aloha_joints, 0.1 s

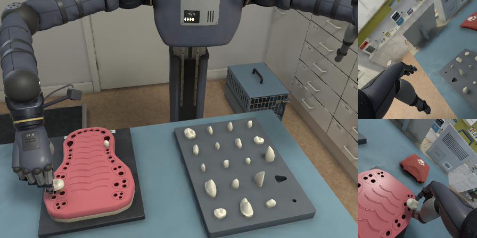R joints 75 64 -79 83 78 -50 9, 626 -395 100, 0 0 -100, 98 21 0, 14, tips 15 26 124, 15 65 126, 7 45 64, -10 43 57, -22 42 52. L joints 83 55 -51 108 68 -98 43, 546 273 324, 0 0 -100, -100 0 0, 96, tips 15 12 123, 21 -106 124, 4 -106 125, -13 -107 122, -28 -104 102. Torso joints 737. Base. Camera 1133 -159 682, -77 8 -63, 8 100 2
[1.455, 0.952, -0.882, 1.880, 1.185, -1.718, 0.751, 1.00, 0.015, 0.012, 0.123, 0.021, -0.106, 0.124, 0.004, -0.106, 0.125, -0.013, -0.107, 0.122, -0.028, -0.104, 0.102, 1.308, 1.114, -1.386, 1.453, 1.366, -0.870, 0.160, 0.15, 0.015, 0.026, 0.124, 0.015, 0.065, 0.126, 0.007, 0.045, 0.064, -0.010, 0.043, 0.057, -0.022, 0.042, 0.052, 0.737, 0.000, 0.000, 0.000]

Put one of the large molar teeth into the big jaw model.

[1.456, 0.952, -0.882, 1.880, 1.185, -1.718, 0.751, 1.00, 0.015, 0.012, 0.123, 0.021, -0.106, 0.124, 0.004, -0.106, 0.125, -0.013, -0.107, 0.122, -0.028, -0.104, 0.102, 1.302, 1.113, -1.385, 1.447, 1.374, -0.864, 0.144, 0.00, 0.015, 0.034, 0.123, 0.016, 0.057, 0.124, 0.007, 0.045, 0.064, -0.010, 0.043, 0.057, -0.021, 0.041, 0.052, 0.737, 0.000, 0.000, 0.000]
